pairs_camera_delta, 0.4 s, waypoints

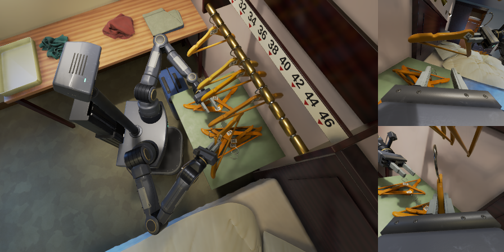R 147 86 920, 65 -63 43, 70 27 -66, 14. L 137 -102 1066, 53 84 -14, -83 48 -29, 51. Base. Camera 1966, -4 -32 -95

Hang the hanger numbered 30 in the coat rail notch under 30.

R: position x=+36 y=-47 z=-107 rotation rx=+11.5 ry=-8.7 rz=+25.2 grip=-14 | L: position x=+50 y=+86 z=+53 rotation rx=+8.8 ry=-9.1 rz=-17.3 | base forward=+0 left=+0 turn_left=+0.0
